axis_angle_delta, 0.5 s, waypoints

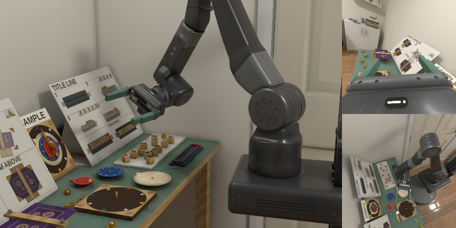R 485 52 244, 52 85 -8, 80 -44 41, 110. Base. Camera -9 1354 584, 25 -94 -25, -97 -26 0

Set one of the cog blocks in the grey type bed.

position: 1.2 -7.2 3.2; rotation: -0.61 -0.75 0.26 40.8; gripper: 3.2
base: 0.0 0.0 0.0
